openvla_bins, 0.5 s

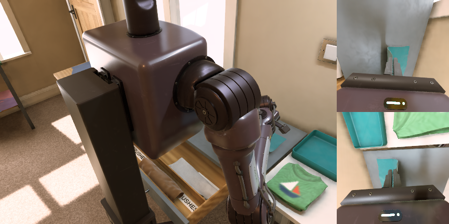R 397 92 970, 42 54 73, -67 73 -15, 2. L 237 -16 1132, 43 54 72, 67 -73 15, 2. Base. Camera 1613, -10 -80 -59

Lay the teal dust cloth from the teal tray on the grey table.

102 173 133 106 113 153 9 101 175 132 106 113 153 8 128 128 128
